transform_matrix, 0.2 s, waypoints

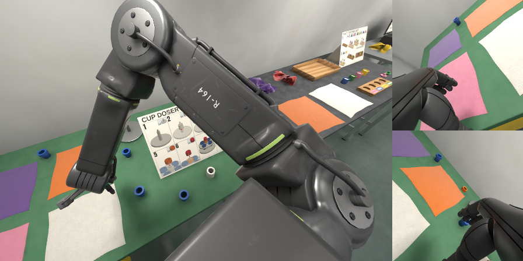R 472 41 1042, 0 0 -100, 100 0 0, 81, tips 13 -10 103, 18 89 104, 3 90 105, -11 90 102, -24 88 86. L 370 433 960, 0 0 -100, -100 0 0, 81, tips 13 10 103, 18 -89 104, 3 -90 105, -11 -90 102, -24 -88 86. Base. Head -40 48. Camera 120 -47 1528, 51 -43 -75, -64 -77 1
right matrix: 0.000 1.000 -0.003 0.472 1.000 0.000 -0.001 0.041 -0.001 -0.003 -1.000 1.042; gripper: 0.081; thumb: 0.013 -0.010 0.103; index: 0.018 0.089 0.104; middle: 0.003 0.090 0.105; ring: -0.011 0.090 0.102; little: -0.024 0.088 0.086
left matrix: 0.000 -1.000 -0.003 0.370 -1.000 0.000 -0.002 0.433 0.002 0.003 -1.000 0.960; gripper: 0.081; thumb: 0.013 0.010 0.103; index: 0.018 -0.089 0.104; middle: 0.003 -0.090 0.105; ring: -0.011 -0.090 0.102; little: -0.024 -0.088 0.086
base: 0.000 0.000 0.000
head: -0.696 0.839

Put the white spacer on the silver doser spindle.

right matrix: 0.000 1.000 -0.002 0.469 1.000 0.000 -0.001 0.040 -0.001 -0.002 -1.000 1.043
left matrix: 0.000 -1.000 -0.001 0.367 -1.000 0.000 -0.001 0.432 0.001 0.001 -1.000 0.961
base: -0.051 -0.006 -0.090
